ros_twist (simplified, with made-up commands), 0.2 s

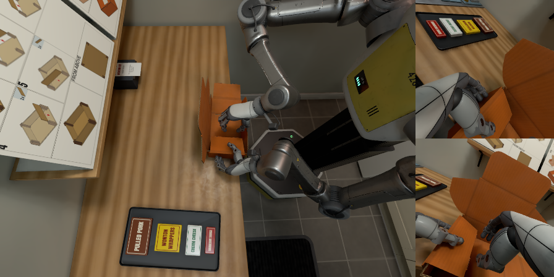R 521 15 112, 8 15 -99, 97 -24 4, 38, tips 15 27 133, 25 79 135, 6 82 135, -11 79 131. L 556 97 66, 34 -79 -51, -56 -61 56, 56, tips 13 -14 134, 25 -87 136, 6 -86 135, -11 -98 131. Base. Camera 654 307 814, -4 -34 -94, -100 5 3

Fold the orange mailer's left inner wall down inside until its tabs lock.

right_twist: {linear: {x: 0.056, y: 0.043, z: 0.005}, angular: {x: 0.23, y: 0.16, z: -0.24}}
right_gripper: {position: 0.038}
right_thumb: {thumb_x: 0.005, thumb_y: -0.022, thumb_z: 0.007}
right_index: {index_x: 0.000, index_y: 0.000, index_z: 0.000}
right_middle: {middle_x: 0.000, middle_y: -0.005, middle_z: 0.001}
right_ring: {ring_x: 0.000, ring_y: -0.010, ring_z: 0.000}
left_twist: {linear: {x: 0.000, y: 0.000, z: 0.000}, angular: {x: 0.00, y: 0.00, z: 0.00}}
left_gripper: {position: 0.054}
left_thumb: {thumb_x: 0.000, thumb_y: 0.000, thumb_z: 0.000}
left_index: {index_x: 0.000, index_y: 0.000, index_z: 0.000}
left_middle: {middle_x: 0.000, middle_y: 0.000, middle_z: 0.000}
left_ring: {ring_x: 0.000, ring_y: 0.000, ring_z: 0.000}
cmd_vel: {linear: {x: 0.000, y: 0.000}, angular: {z: 0.00}}
